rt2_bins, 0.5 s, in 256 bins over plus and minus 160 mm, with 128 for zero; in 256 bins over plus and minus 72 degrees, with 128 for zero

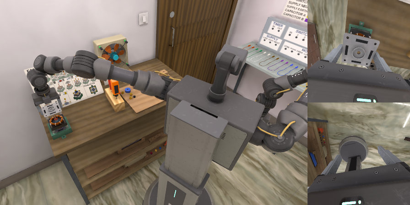R 342 -180 914, 0 0 -100, 0 -100 0, 110. L -284 758 996, 0 0 -100, 94 -34 0, 90. Base. Camera -587 -133 1762, 61 42 -67, 58 -81 2

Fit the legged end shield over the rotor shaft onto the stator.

0 128 128 128 128 128 128 0 127 128 110 128 128 128 70 128 128 128
